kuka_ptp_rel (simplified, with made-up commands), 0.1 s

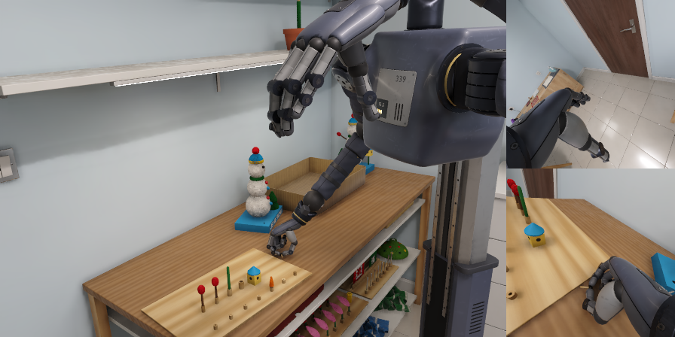R joints -43 33 -1 86 -18 -4 87, 231 -410 764, 18 29 -94, 85 -52 0, 0, tips 18 35 106, 19 56 108, 7 45 64, -10 42 58, -22 41 52. L joints 89 72 -49 114 82 -98 37, 471 351 1399, 0 0 -100, -100 0 0, 96, tips 15 12 123, 21 -106 124, 4 -106 125, -13 -107 122, -28 -104 102. Torso joints 894. Camera 694 764 1489, -29 -91 -30, -95 32 -5

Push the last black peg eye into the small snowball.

R: PTP_REL {A1 -0.54, A2 0.40, A3 0.10, A4 0.98, A5 0.30, A6 -0.56, A7 0.11}
R: GRIP(0.0)
R: SET_ring({ring_x 0.0, ring_y 0.0, ring_z 1.0})
